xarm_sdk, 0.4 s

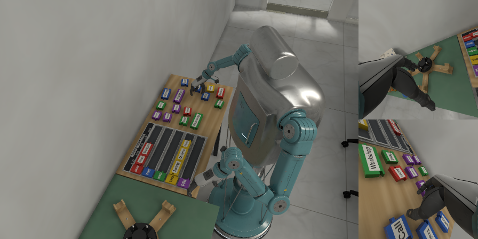R 146 -566 67, 1 0 -100, 100 -10 0, 35, tips 16 13 124, 16 81 126, 7 44 74. L 402 237 323, 0 0 -100, -100 0 0, 96, tips 15 12 123, 21 -106 124, 4 -106 125. Base. Camera 655 804 1450, -18 -64 -75, -96 29 -2
right.set_servo_cartesian([146.0, -565.5, 67.1, 179.7, -0.2, 84.3])
right.set_gripper_position(308)
right.move_thumb(15.6, 12.8, 124.4)
right.move_index(15.5, 81.3, 125.5)
right.move_middle(6.5, 43.8, 73.8)
left.set_servo_cartesian([402.0, 237.1, 322.6, -180.0, 0.0, -90.0])
left.set_gripper_position(850)
left.move_thumb(15.2, 12.0, 123.1)
left.move_index(21.2, -105.7, 124.2)
left.move_middle(4.1, -106.2, 125.3)
base.move(0.0, 0.0, 0.0)

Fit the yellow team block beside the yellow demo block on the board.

right.set_servo_cartesian([48.5, -622.3, 52.0, 179.9, -0.2, 66.9])
right.set_gripper_position(303)
right.move_thumb(15.7, 12.4, 124.3)
right.move_index(15.5, 81.1, 125.5)
right.move_middle(6.5, 43.5, 73.0)
left.set_servo_cartesian([402.0, 237.0, 322.6, -180.0, 0.0, -90.0])
base.move(0.2, -0.1, 0.0)
